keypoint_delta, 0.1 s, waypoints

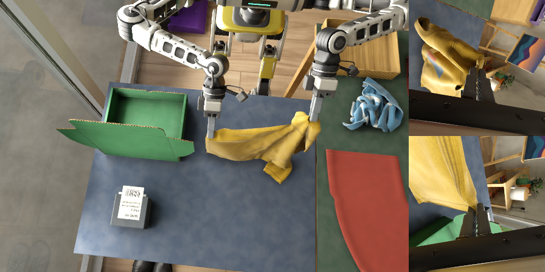R 16 933 295, -7 66 -74, -7 -75 -66, 4. L 306 846 319, -8 67 -74, -6 -74 -67, 4. Base. Camera 1220, 0 96 29, 100 0 0

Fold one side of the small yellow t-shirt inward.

R500513543500492492500499499 L500512522501502503500496497 B500500500
